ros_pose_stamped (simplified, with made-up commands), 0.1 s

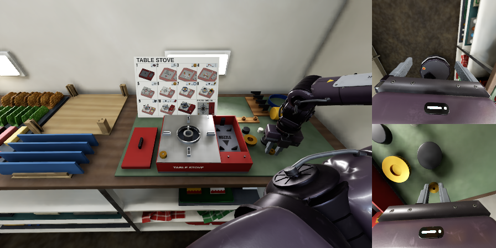R 216 -550 42, 0 0 -100, -78 -63 0, 23. L 354 447 163, 0 0 -100, 71 -71 0, 110. Base. Head -36 43. Camera 120 -50 539, 59 -43 -68, -59 -81 0
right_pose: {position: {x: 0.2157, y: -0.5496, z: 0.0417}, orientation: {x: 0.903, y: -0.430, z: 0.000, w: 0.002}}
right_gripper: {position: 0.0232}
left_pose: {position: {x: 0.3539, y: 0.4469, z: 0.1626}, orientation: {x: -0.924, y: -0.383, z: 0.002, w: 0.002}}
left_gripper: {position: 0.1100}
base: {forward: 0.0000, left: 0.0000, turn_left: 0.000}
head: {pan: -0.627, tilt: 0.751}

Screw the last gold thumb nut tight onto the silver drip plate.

right_pose: {position: {x: 0.2210, y: -0.5470, z: 0.0711}, orientation: {x: 0.914, y: -0.406, z: -0.001, w: 0.002}}
right_gripper: {position: 0.0000}
left_pose: {position: {x: 0.3539, y: 0.4472, z: 0.1625}, orientation: {x: -0.924, y: -0.384, z: 0.001, w: 0.001}}
base: {forward: 0.0002, left: 0.0001, turn_left: 0.000}
